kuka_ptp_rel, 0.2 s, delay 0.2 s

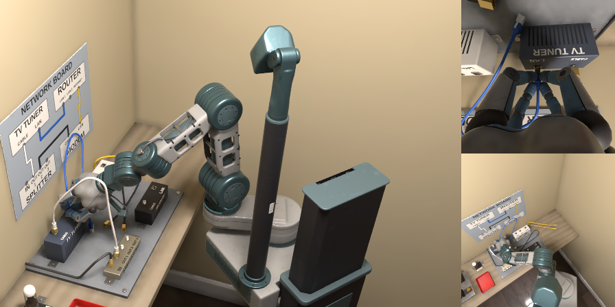R joints -54 -34 0 130 32 15 -13, 347 517 127, 53 44 -72, -3 86 50, 11, tips 0 -15 158, 16 0 158, 0 14 156, -15 0 156. Torso joints 552. Base. Camera -910 912 1312, 64 -47 -61, -55 -83 7

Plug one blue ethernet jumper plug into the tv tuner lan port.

PTP_REL {A1 0.00, A2 0.03, A3 0.42, A4 0.13, A5 -0.10, A6 -0.46, A7 0.27}
GRIP(0.0)
